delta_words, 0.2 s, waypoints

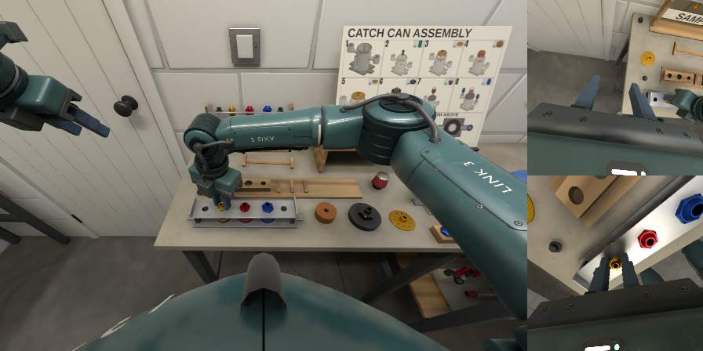R -107 410 301, 0 100 0, 90 0 -45, 20. L -347 210 332, 4 87 49, 100 1 -10, 50. Base. Head 0 46. Camera 473, 0 72 70, 100 0 0

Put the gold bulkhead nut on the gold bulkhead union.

R right 1 near 2 cw 27 close 20 L right 0 B500500500 E499500
